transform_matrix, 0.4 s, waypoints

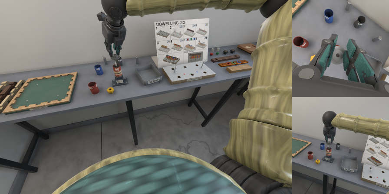R 692 0 215, 53 19 -83, 34 -94 0, 25. Camera 127 -20 453, 65 -17 -74, -26 -97 0
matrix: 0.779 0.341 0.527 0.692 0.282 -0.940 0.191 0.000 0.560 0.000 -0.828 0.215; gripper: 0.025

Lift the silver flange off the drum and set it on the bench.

matrix: 0.781 0.331 0.530 0.635 0.278 -0.944 0.179 -0.023 0.560 0.007 -0.829 0.158; gripper: 0.020
